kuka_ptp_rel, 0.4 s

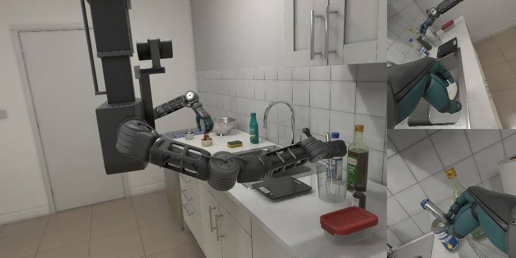R joints 65 31 -53 51 -85 24 -152, 832 -212 192, 38 81 -45, 93 -34 16, 15, tips 15 29 124, 21 60 124, 4 57 125, -12 54 121. L joints -5 77 22 116 109 -81 -39, 415 370 208, 0 0 -100, -44 90 0, 47, tips 15 -16 125, 21 -78 126, 3 -78 126, -12 -78 122. Torso joints 385. Base. Camera 97 -1191 569, 16 96 -21, 98 -18 -9

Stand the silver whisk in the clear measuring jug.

R: GRIP(16.1)
R: SET_thumb({thumb_x 0.1, thumb_y -22.7, thumb_z 6.5})
R: SET_index({index_x 0.8, index_y 12.6, index_z 3.3})
R: SET_middle({middle_x 0.2, middle_y 8.6, middle_z 3.1})
R: SET_ring({ring_x -0.7, ring_y 5.4, ring_z 0.9})
L: GRIP(47.0)
